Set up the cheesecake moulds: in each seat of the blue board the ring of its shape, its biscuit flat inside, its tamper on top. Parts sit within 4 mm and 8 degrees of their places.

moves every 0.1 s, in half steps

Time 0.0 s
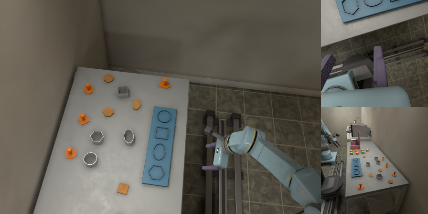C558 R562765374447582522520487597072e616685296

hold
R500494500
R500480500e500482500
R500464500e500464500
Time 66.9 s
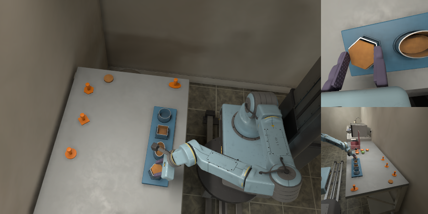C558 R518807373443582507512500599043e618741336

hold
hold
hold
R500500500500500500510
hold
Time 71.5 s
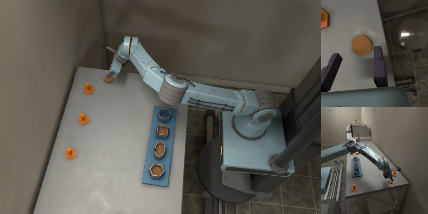C558 R459806497448585508516500599059e530747427

hold
R500500500
R500502500
R495512497
R489526494
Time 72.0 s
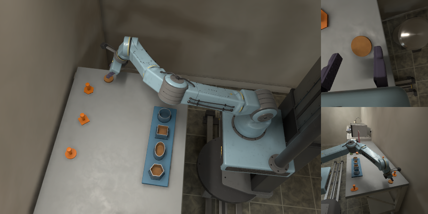C558 R458806498448585508516500599059e529748428

R485536492e492532497
R486542493500498500500
R490538495
R497530497
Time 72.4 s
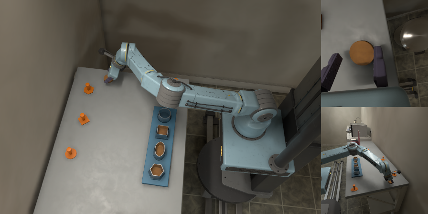C558 R455815496449585508515500599059e528754428

R499520496
R500512497
R500506500
hold
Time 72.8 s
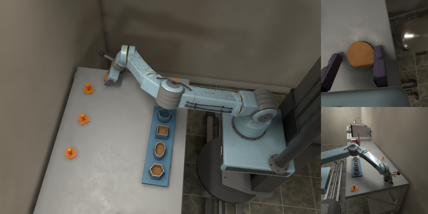C558 R455818495448585508515500599059e528756427

hold
hold
R500500500500500500484
hold
hold
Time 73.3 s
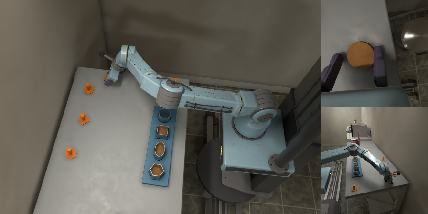C558 R455819495448585508515500599051e528756427

hold
R500500500500500500493
hold
R502492499
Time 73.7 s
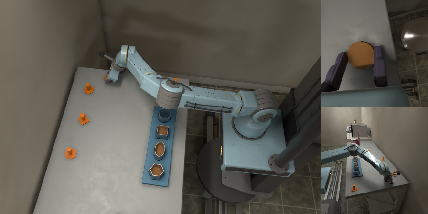C558 R455819495448585508515500599046e528756427

R505476496
R520462483500496500500
R545456463500492500500e516448454
R566458448500490500500
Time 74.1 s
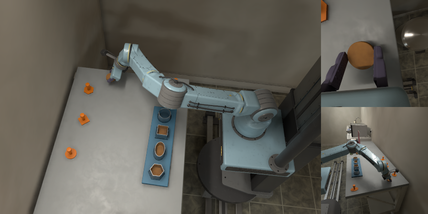C558 R460812491448585506512500599046e530748422

R575466440499490498500
R579474436500488497500
R582478433500486497500
R584482432499486498500e543440443
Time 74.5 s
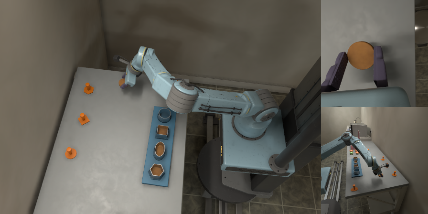C558 R477805478448585502502500600046e538733409

R584486432499488498500
R583488430499488498500
R584490432499486498500
R584492432500486500500
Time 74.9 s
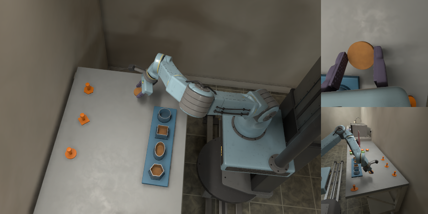C558 R493802465448585497494500600046e548720399

R584494432502488499500
R582496433500488497500e557460458
R582498433499486498500e555464463
R572502440500488500500e550468469
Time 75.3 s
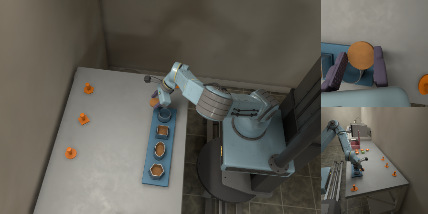C558 R514801449449585491483500598046e561711390

R562506449500490500500e540476476
R543512465
R523516480499496498500
R508516493
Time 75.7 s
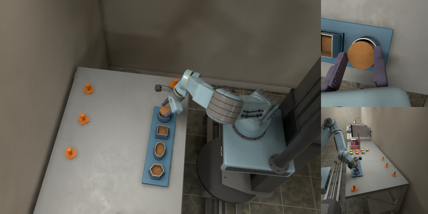C558 R524803440449585488478500597046e566708386

hold
R500502500
hold
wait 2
R497502500
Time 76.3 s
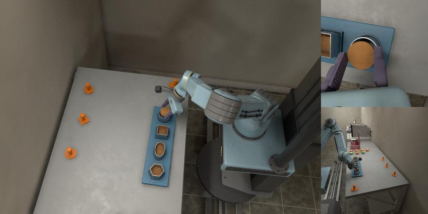C558 R524805440450585488477500597046e565709386

R496504498
R497506500
R500508500
R500508500
